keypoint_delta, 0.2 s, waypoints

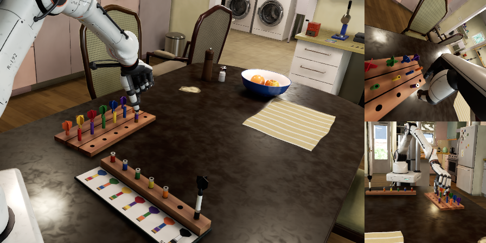R -112 562 1241, 26 96 1, -2 0 100, 26, tips 21 33 177, 22 100 178, 9 61 105, -14 57 93, -31 55 85. Camera 659, 5 45 89, 99 -11 0

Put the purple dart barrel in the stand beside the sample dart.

R501507500498500504498501495t500505500i500494500m500500500r500500499l501500499
